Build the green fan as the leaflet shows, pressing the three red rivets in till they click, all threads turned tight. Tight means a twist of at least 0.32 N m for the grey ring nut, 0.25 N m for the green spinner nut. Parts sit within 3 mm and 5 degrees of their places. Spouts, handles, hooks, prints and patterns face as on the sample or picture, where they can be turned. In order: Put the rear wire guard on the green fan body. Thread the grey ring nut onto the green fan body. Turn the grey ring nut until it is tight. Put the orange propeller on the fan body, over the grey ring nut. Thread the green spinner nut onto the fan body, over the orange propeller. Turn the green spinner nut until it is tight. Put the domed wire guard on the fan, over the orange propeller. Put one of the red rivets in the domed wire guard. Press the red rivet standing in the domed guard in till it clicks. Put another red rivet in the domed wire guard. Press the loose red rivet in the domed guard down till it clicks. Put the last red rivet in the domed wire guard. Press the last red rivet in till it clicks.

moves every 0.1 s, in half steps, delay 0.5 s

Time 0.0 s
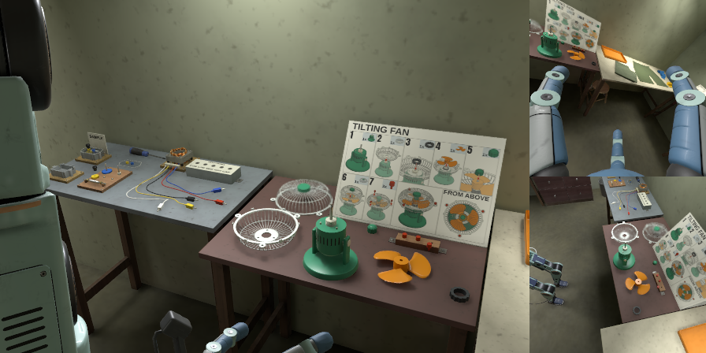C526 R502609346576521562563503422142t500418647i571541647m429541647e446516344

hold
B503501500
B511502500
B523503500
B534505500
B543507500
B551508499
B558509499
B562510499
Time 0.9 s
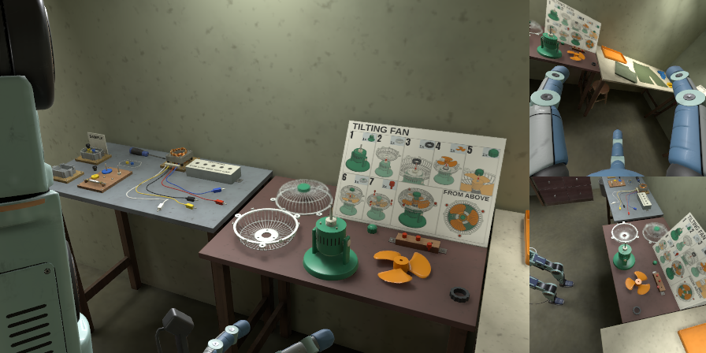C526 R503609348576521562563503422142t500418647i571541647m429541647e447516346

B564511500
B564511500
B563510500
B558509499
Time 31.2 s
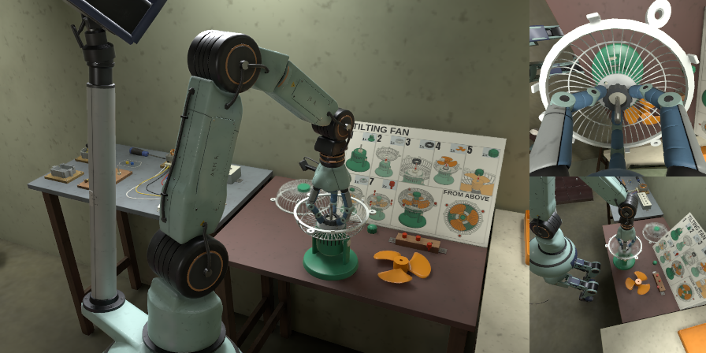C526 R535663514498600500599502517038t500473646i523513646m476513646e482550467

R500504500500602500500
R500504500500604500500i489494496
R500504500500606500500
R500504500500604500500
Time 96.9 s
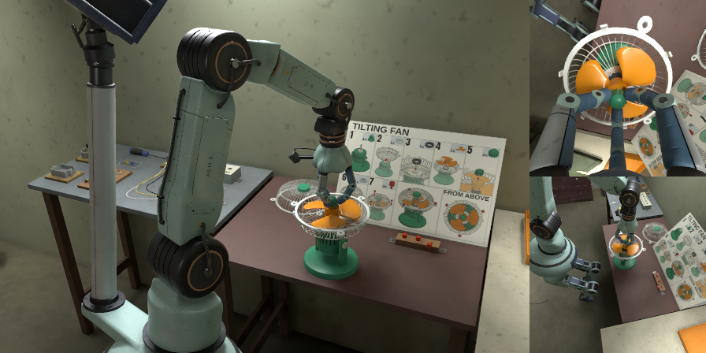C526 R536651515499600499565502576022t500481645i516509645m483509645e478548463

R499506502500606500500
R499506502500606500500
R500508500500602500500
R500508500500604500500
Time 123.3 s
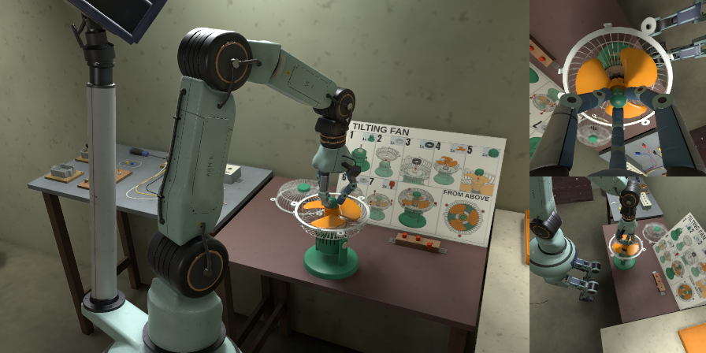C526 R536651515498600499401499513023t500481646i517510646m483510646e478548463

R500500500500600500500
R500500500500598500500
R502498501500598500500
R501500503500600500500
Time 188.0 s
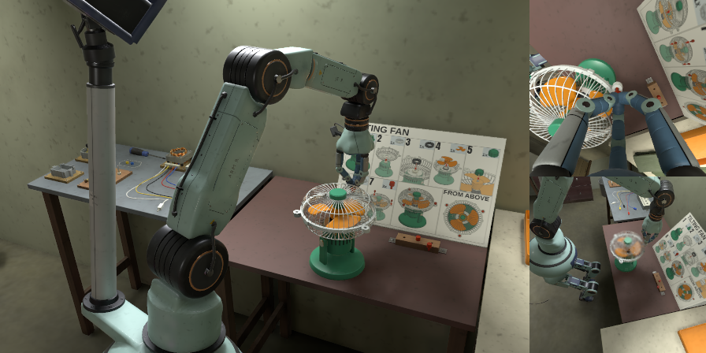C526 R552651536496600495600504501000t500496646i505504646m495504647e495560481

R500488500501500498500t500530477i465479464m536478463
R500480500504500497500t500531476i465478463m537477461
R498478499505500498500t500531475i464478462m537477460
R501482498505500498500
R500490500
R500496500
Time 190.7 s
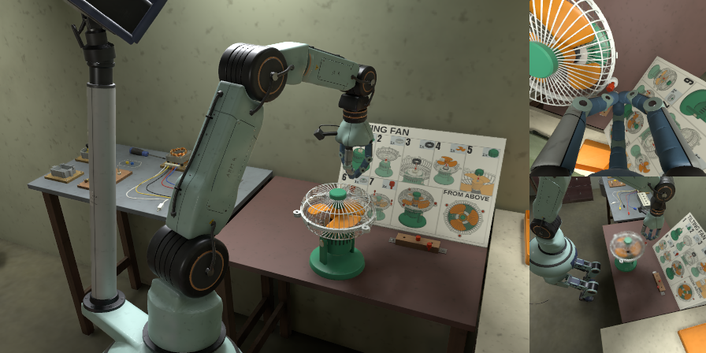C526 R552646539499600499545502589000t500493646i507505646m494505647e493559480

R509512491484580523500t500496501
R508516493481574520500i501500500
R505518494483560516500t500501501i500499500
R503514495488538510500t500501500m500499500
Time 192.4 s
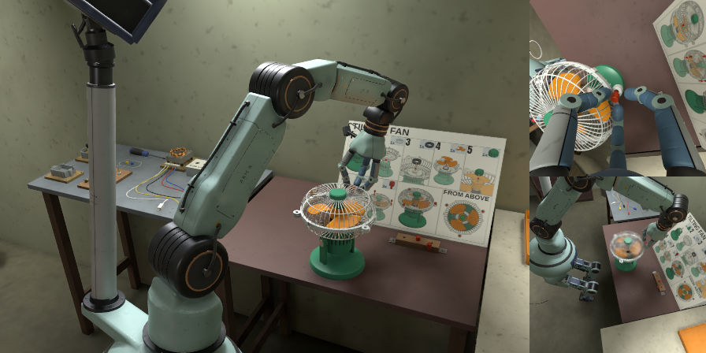C526 R553654537469595495595531507023t500480647i517510647m483510647e507570486

hold
Rt500505500i495497500m505497500
Rt500502499i497498498m503497498
Rt500506497i493496496m508495495
Rt500505497
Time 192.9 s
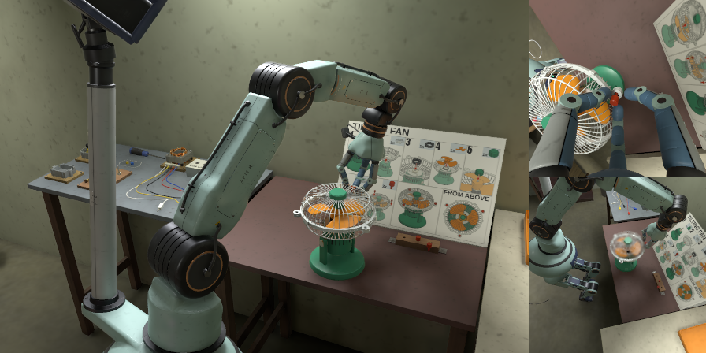C526 R553654537470595495595530507023t500480647i516510647m484510647e507570486

Rt500506497i495497497m507495496
Ri497498499
Rt500506497i497498498m507493496
Rt500508497i495497498m509492495
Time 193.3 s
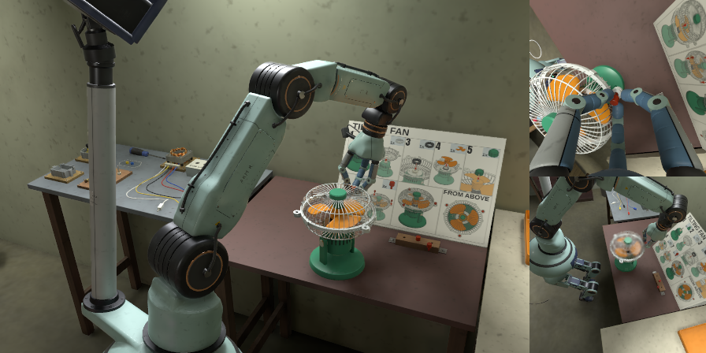C526 R553654537470595495595530507013t500485647i511507646m487508647e507570486

Rt500509496i494496496m510491494
R499500502498500495500
R498500504495500488500
R496498503492500485500i495497497
R495500502491500482500
R494500504490500480500
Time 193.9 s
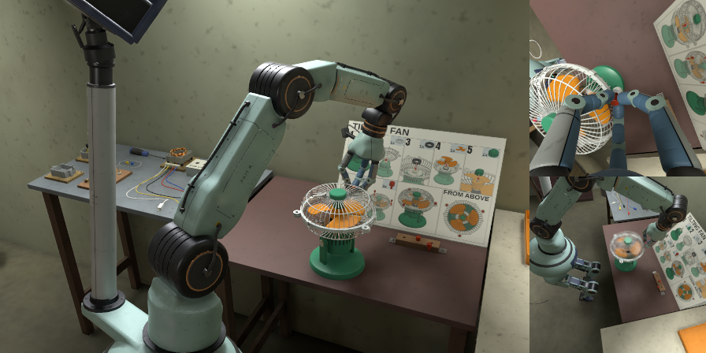C526 R553654537470595495595530507007t500486646i507504643m489508646e507570486

R494500504490500480500
R496500505490500480500
R496500503491500482500t500510495i493496496m511489493
R496500503492500485500t500509496i495497497m509490494
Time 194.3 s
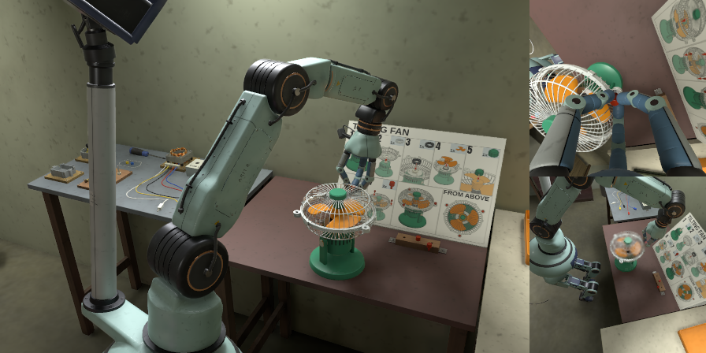C526 R553654537477597491597524506006t500486646i506504643m489508646e504568486

R496500503494500490500m508490494
R499500502496500494500
hold
R500502500
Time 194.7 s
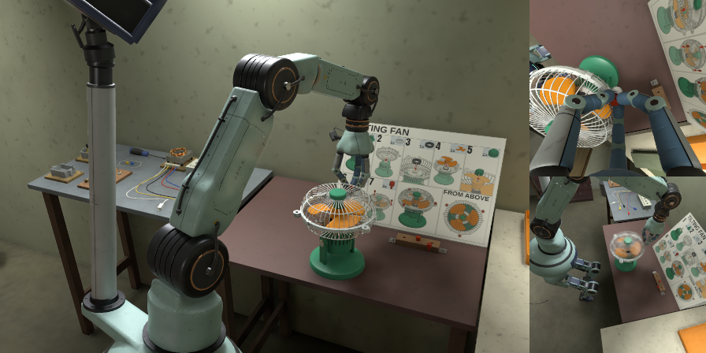C526 R552654538494598483600507505006t500486646i506504643m489508646e499565487

Rt500509496m508490495
Rm508490494
R502500501497500501500t500511494i493496495m510488492
R501502503491500505500t500512493i491495494m512488491
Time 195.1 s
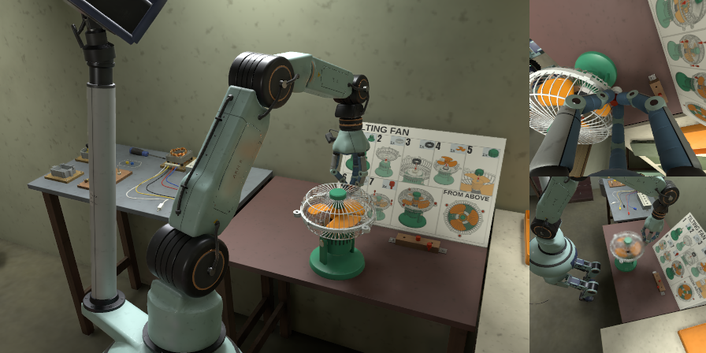C526 R551654538500598479600501505006t500486646i506503643m489507646e497565488

R501502503491500505500t500509496i496498498m507490495
R501500503495500502500i496498498
Rt500510495i495497497m510489493
Rt500510495i496497497m508490494
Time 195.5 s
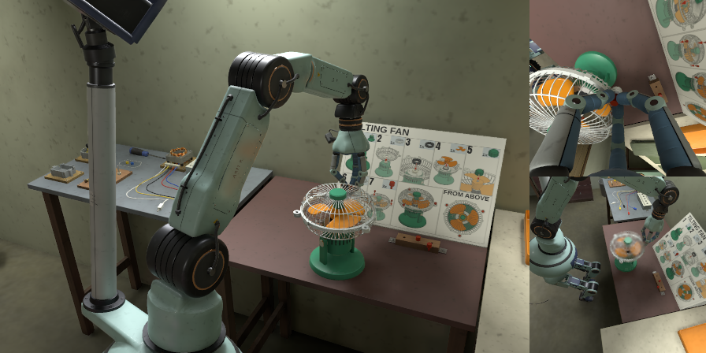C526 R551654538500598479600501505006t500486646i506503643m489507646e497565487

hold
Rt500505498i498499499m504495498
Rt500500501i500501500m501500500
Rt500498500i502501500m498501500
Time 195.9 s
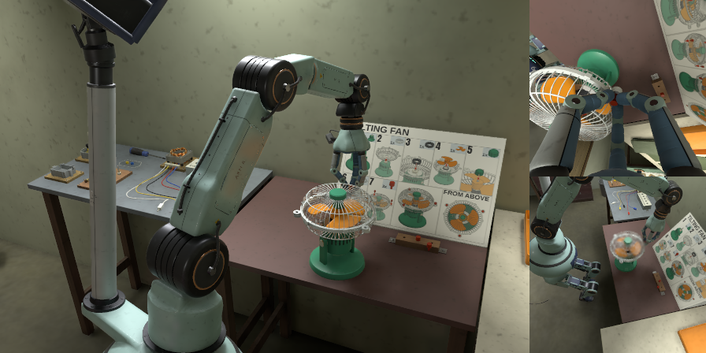C526 R551654538498596474600503505006t500486646i506503643m489507646e498567490

Rt500496500i504502500m496502500
Rt500496499
R500500500
R500496500t500499500i505503502m498501500
R500492500i506503503
R500484500504500500500i506503503
R501476498516500499500i504503502
R499476497519500498500
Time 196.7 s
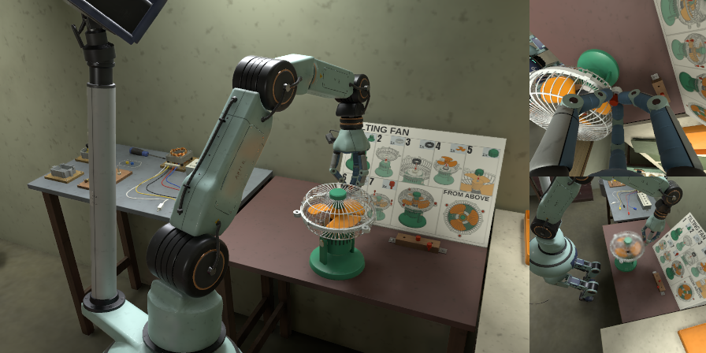C526 R551654538498596474600503505014t500482646i509505643m486509647e499567490

R499488497512500499500
hold
Ri501500500
hold
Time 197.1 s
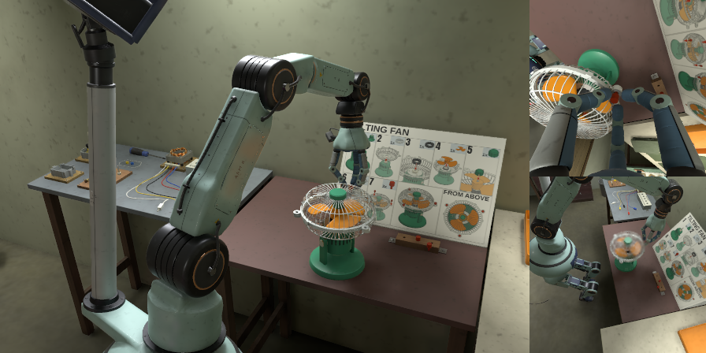C526 R551653539498597474600503505019t500481646i513507645m484509647e498566489

R500498500501488503500t500505500i496498500m504497500
R502496501504466506500i496498500
R502494501508444506500t500505500i496498500m504497500
R502492501512426508500t500505500i496497500m505498500
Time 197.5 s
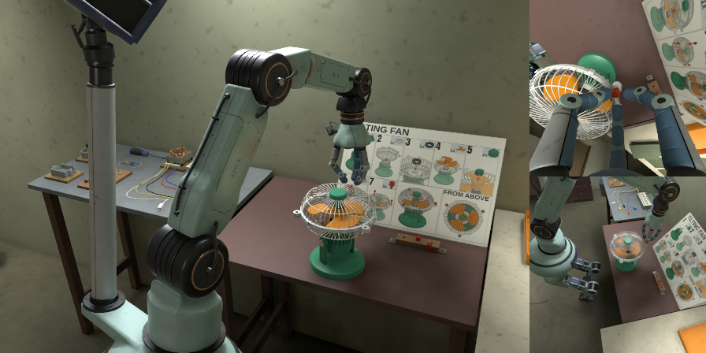C526 R552649538499599484600502505022t500481646i516510646m484510647e496563485

R502490501512416508500t500505500i496498500m505498500
R504490502513414506500t500505500i496497500m505498500
R504490502512424503500t500505500i496497500m505497500
R502494501508440502500t500505500i496497500m505497500
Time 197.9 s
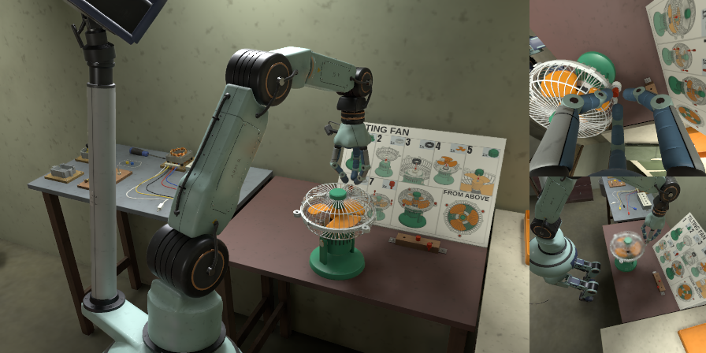C526 R552649539498599485598504517016t500484646i514508647m486508647e496562485

R499496502506460501500t500504500i495498500m504497500
R502498501502482501500t500502499i498499499m503498498
R502500501500496500500t500505498i494497497m507496496
Rt500506497i494496496m507495496
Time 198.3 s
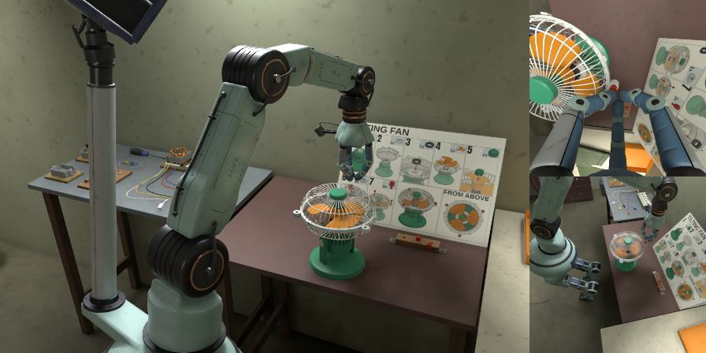C526 R552647539498600494571505571005t500490647i510506647m491506647e494560481

hold
R498504499t500505498
R499514497i494497497
R499520497
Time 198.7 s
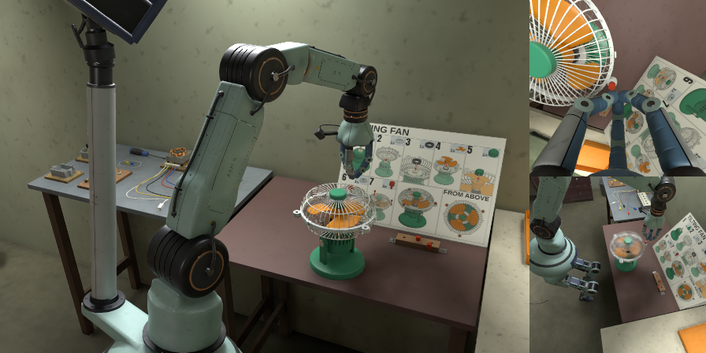C526 R553646540498600499545502589000t500493647i508504648m493504648e494559480

R500518500
R500514500
R500510500
R498510499m506496496
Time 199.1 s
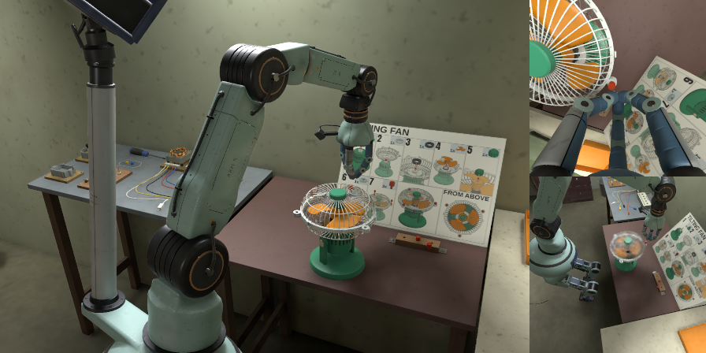C526 R552646540498600499546502589000t500493647i507504647m494504648e494559480

R498516499t500508495i488493493m512492492
R498516499t500519487i474484479m526484478
R499514497t500527478i464478463m536477461
Rt500527477i463477460m537477459
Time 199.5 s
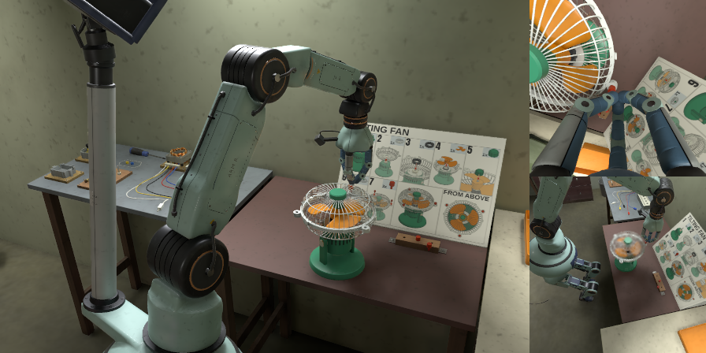C526 R552650539498600499546502589000t500494647i507504647m494504648e494559480

Rt500521483i469480469m531480468
Rt500514489i475484479m525483478
Rt500508494i482488487m518488486
R497506496t500502498i490493493m510493493
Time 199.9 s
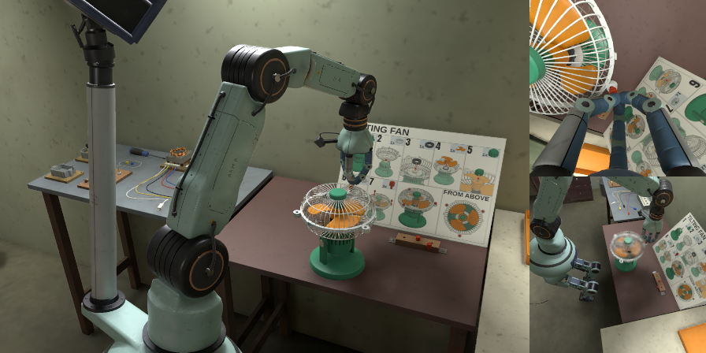C526 R552651539499600499546501589000t500497645i506506647m495506647e494560481

R495504496t500496501i498498498m502498498
R495502496
R497500496t500501498i491495494m509494494
R498496499t500513490i476486481m524486480
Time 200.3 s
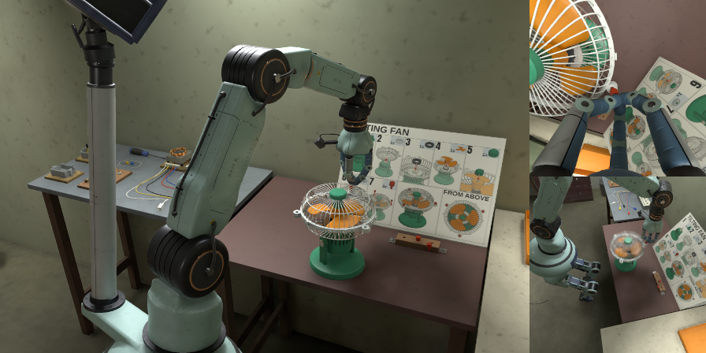C526 R553652539499600499546501589000t500498643i506506646m496507646e495560481

R500494500t500524481i466481465m534480464
R500486500497500501500t500520485i471484473m529484472
R499480497491500505500t500490504i503502503m497502503
R498480495488500505500t500489504m496502503
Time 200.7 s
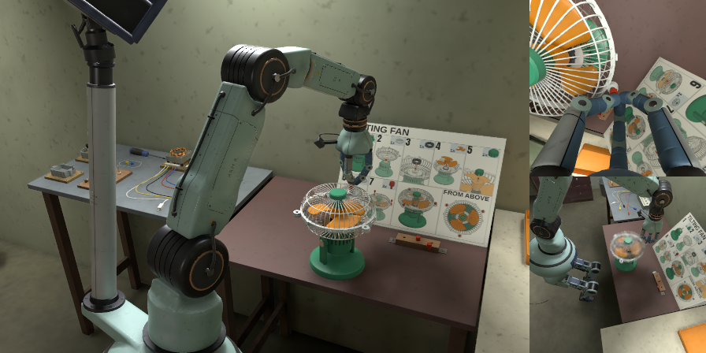C526 R552652539498600499546501589000t500496643i507506646m494507647e494559480

R498486495491500505500t500489503
R497492496494500504500t500494502i500500501m498501501
Ri499499500m500499500
Rt500499501i498498500m501498500
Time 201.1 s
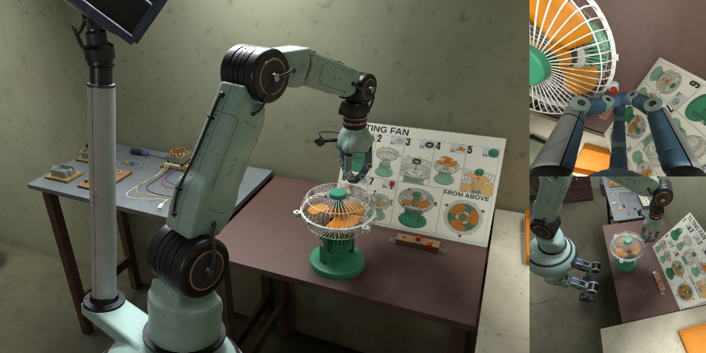C526 R552650539498600498546503589000t500497641i506505645m496505645e494559480

Rt500502498i493495495m507495495
Rt500515491i477487482m522486482
Rt500526482i467481466m533481466
Rt500525482i466483464m533483464
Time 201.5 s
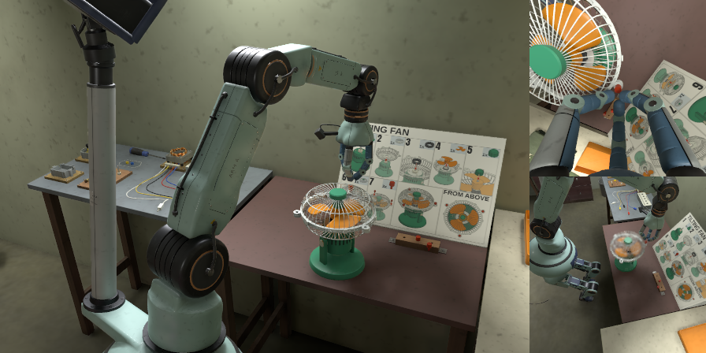C526 R552646538495599491545510589008t500486645i509506648m492507648e495561482

Rt500518488i471486472m528486473
Rt500512493i477489481m522489482
Rt500506496i485493488m514493489
Rt500500499i492497494m507497495
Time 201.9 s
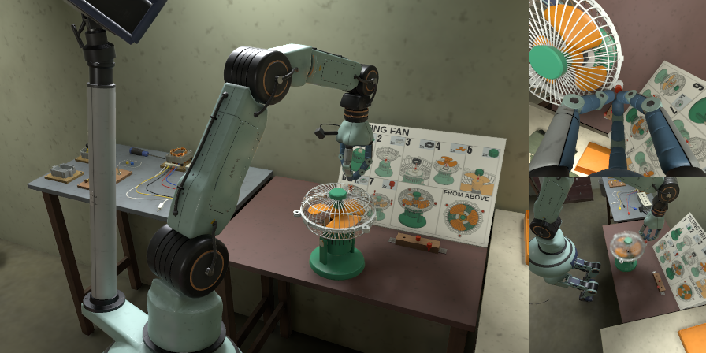C526 R551646538494599491545511589000t500488643i506501645m494502645e495561482

Rt500493502i500502500m499502500
Rt500493503i502502501m498503501
Rt500495502m498502501
Rt500506498i491496494m508496494
Rt500520489i476488480m523487480
Rt500528482i468483466m532482467
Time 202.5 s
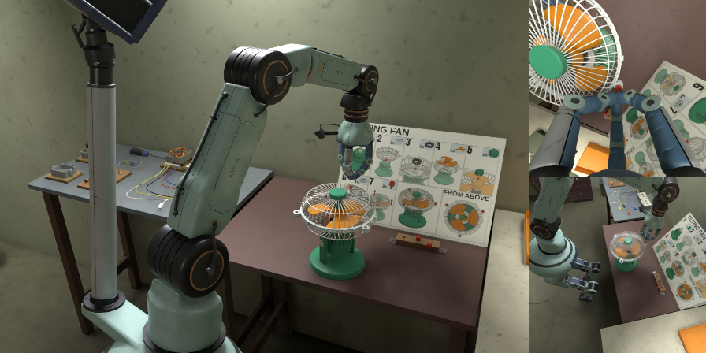C526 R551646538494599491545510589000t500490642i506500644m495501644e495561482

Rt500521486i472486472m528486473
Rt500514491i478489481m521489482
Rt500508495i485493488m514493489
Rt500502499i492497495m507497496
